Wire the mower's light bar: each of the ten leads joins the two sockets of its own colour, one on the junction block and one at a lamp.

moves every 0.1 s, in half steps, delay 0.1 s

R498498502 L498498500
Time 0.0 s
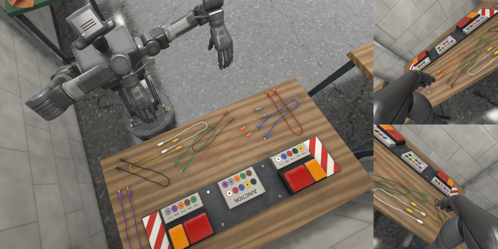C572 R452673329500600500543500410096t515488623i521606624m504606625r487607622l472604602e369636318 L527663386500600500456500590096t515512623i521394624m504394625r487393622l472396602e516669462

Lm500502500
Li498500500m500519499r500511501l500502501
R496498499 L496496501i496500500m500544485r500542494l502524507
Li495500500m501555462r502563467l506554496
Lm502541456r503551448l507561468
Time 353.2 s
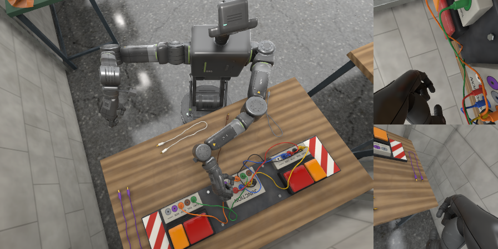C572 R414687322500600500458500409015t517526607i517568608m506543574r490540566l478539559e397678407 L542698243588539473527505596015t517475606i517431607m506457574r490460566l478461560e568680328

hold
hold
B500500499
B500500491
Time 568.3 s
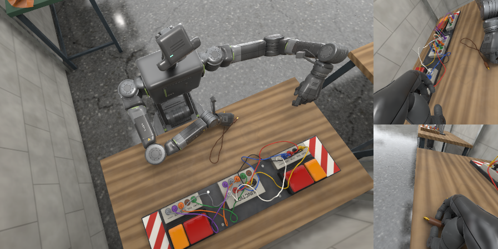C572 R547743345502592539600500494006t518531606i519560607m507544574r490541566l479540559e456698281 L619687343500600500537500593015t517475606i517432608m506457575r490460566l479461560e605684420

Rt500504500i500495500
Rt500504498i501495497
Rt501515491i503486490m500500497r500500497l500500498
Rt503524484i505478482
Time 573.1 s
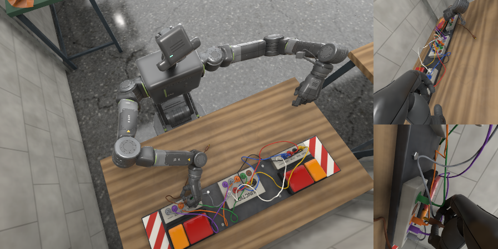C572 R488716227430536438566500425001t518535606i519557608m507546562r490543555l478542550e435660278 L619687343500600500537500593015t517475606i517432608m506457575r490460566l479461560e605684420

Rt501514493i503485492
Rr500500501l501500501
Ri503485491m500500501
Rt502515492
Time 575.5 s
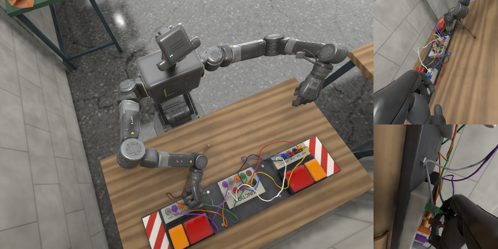C572 R490721225431535436566495425001t518535606i519557608m507546562r490544556l478542551e439664277 L619687343500600500537500593015t517475606i517432608m506457575r490460566l479461560e605684420

R496498501
R494500501
R492502501
R494506501
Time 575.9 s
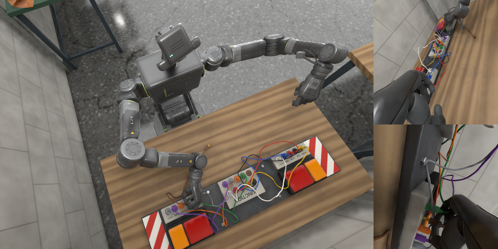C572 R489722225431535436566495425001t518536606i518557608m507546562r490544556l478542551e438664277 L619687343500600500537500593015t517475606i517432608m506457575r490460566l479461560e605684420

R496508501
R498510502
R500510500
hold
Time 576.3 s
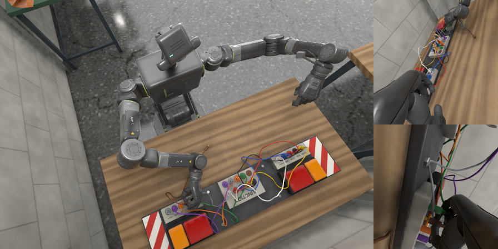C572 R489723225431535436566494425001t517536606i518557608m507546563r490544556l478542551e438665277 L619687343500600500537500593015t517475606i517432608m506457575r490460566l479461560e605684420

hold
hold
hold
R496510501496500497500
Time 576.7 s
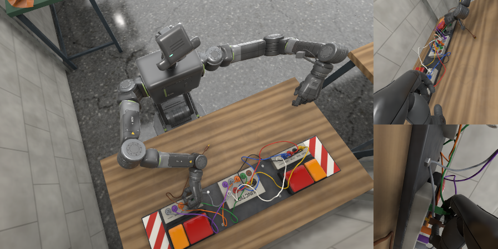C572 R489723225431535436566494425001t517536606i518557608m507546563r490544556l478542551e439665277 L619687343500600500537500593015t517475606i517432608m506457575r490460566l479461560e605684420

R496514501493500493500
R496518501493498493500
R496520501493498493500
R496522501493498493500
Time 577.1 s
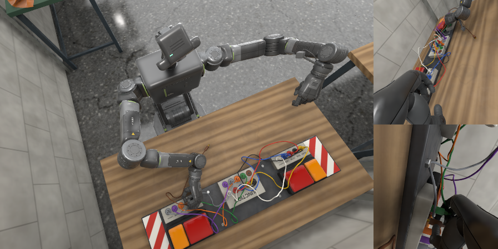C572 R489724225433535435566488426001t516536606i518557608m507546563r490544556l478542551e438667277 L619687343500600500537500593015t517475606i517432608m506457575r490460566l479461560e605684420

R496526501493500491500
R496528501493500491500
R496530501495498493500
R496530501496498497500
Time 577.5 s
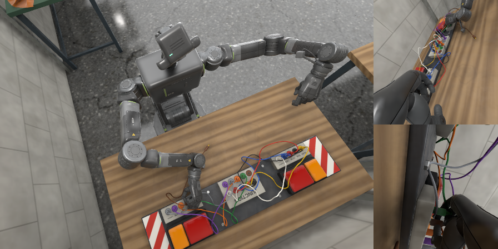C572 R489726225436537432564477427000t512537605i518558608m507546563r490544556l478542551e438670276 L619687344500600500537500593015t517475606i517432608m506457575r490460566l479461560e605684420

R494528501
R496524501502498502500
R496522501506498501500
R496522501506496499500
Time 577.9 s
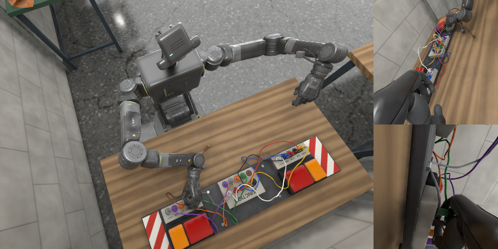C572 R489727225437538432564476427000t512537605i518558608m507546563r490544556l478542551e438671276 L619687344500600500537500593015t517475606i517432608m506457575r490460566l479461560e605684420

R496520501506496501500
R496512501509498509500e510490503
R496504501513500520500e515482506
R498496502515500526500
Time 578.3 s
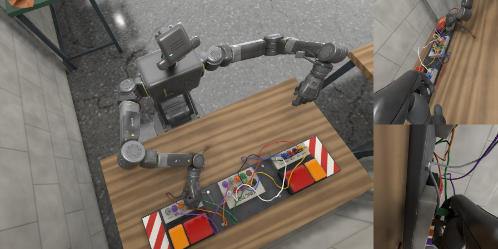C572 R489727225436539434565482426000t513537605i518558608m507546563r490544556l478542551e438668276 L619687343500600500537500593015t517475606i517432608m506457575r490460566l479461560e605684420

R498490502513500526500
R498490502
hold
R497500504496500499500
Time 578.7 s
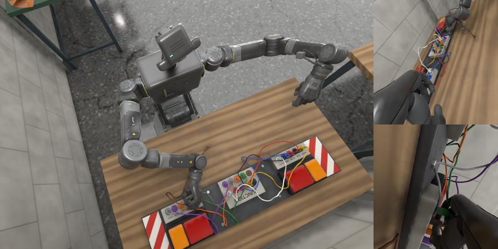C572 R489726225431535436566494425000t516536606i519557608m507546563r490544556l478542551e439666277 L619687343500600500537500593015t517475606i517432608m506457575r490460566l479461560e605684420

R498508502493500495500
L498498502
R498508502498498498500
hold
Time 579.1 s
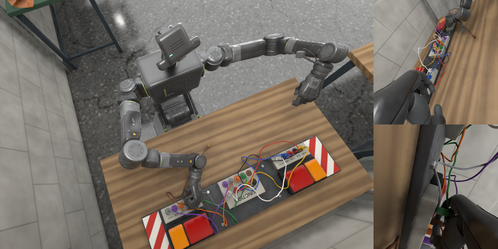C572 R489726225432535435566490425000t515536606i519558608m507546563r490544556l478542551e439667277 L619687344500600500537500593015t517475606i517432608m506457575r490460566l479461560e605683420

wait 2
Rt506525483i506474481m500499501r500499501l501499501
Rt504512492i503487491m500498504r500498504
Rt503497500i500504498m500499506r500498507l501497505
Rt502490501i499511500m500498508r500498508l501498508
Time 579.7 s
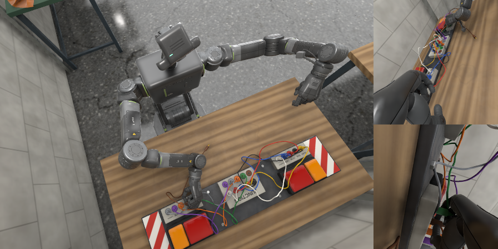C572 R489726225433535435566489426000t515536606i518558608m507544566r490542558l478541552e439668277 L619687343500600500537500593015t517475606i517432608m506457575r490460566l479461560e605684420

Rt502488501i499512500m499499508
Ri499510501m499500507r500499503
Rt500497500i499506500m499501505
Rt500501500r500500501
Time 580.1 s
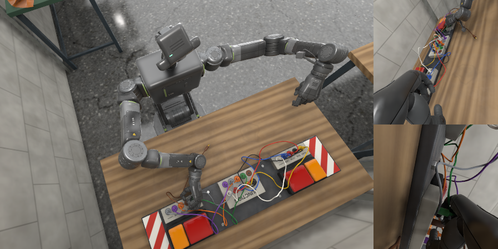C572 R489727225433535435566489426017t517524606i517570607m506543574r490540565l479539559e439668277 L619687343500600500537500593015t517475606i517432608m506457575r490460566l479461560e605684420

R498496502
R497486504i500498500
R503470508i501496500
R514458516
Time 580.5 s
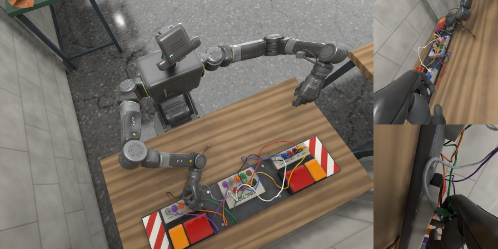C572 R489725225433535435566490426017t517525606i517571607m506544577r490540566l479539559e439666277 L619687343500600500537500593015t517475606i517432608m506457575r490460566l479461560e605684420

R528452530i500498500m500500499
R545452544m500500498e527492508
R542450546504500497500e521492507
R526442536511498489500m500499498e494482503
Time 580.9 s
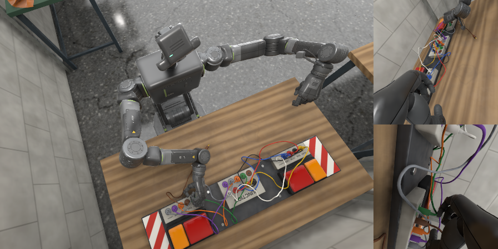C572 R497716232433535435567490426016t517526606i517569608m506544576r490540566l479539559e443663279 L619687343500600500537500593015t517475606i517432608m506457575r490460566l479461560e605684420

R508438529519496480500e467470502
R502452531523494477500e460472501
R506462533525492475500
R509470538528492473500
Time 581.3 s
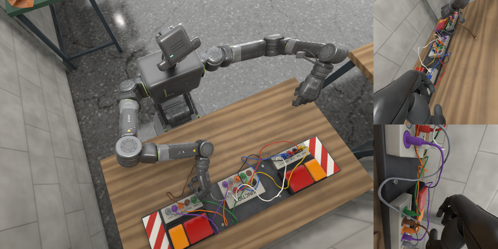C572 R499707238439550438567491427015t517526606i517569608m506543574r490540566l479539559e437659279 L619687343500600500537500593015t517475606i517432608m506457575r490460566l479461560e605684420

R509476540528492473500
R509478541528494473500
R508482543528494473500
R508486543530494474500
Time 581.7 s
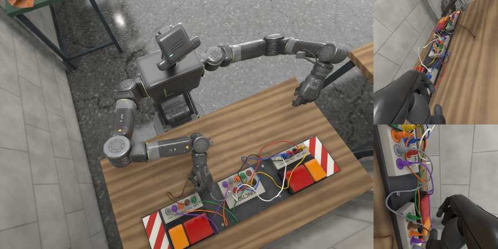C572 R503702247456573449570493429015t517526606i517569608m506543574r490540566l479539559e428657278 L619687343500600500537500593015t517475606i517432608m506457575r490460566l479461560e605683420

R510490544529492476500
R510494546529492476500e474508497
R510498546529494476500e476510497
R510498546529494476500e476518495
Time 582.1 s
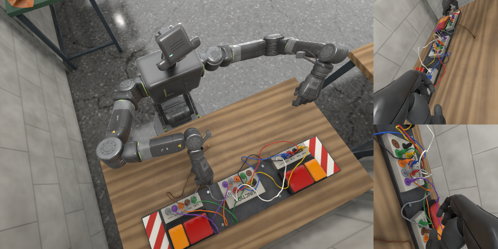C572 R506701257473589464573495432015t517526606i517569608m506543574r490540566l479539559e422659277 L619687343500600500537500593015t517475606i517432608m506457575r490460566l479461560e605684420

R510500546529494476500e478520495
R510506548529494476500e474524495
R512510548529494476500
R510514546529494476500
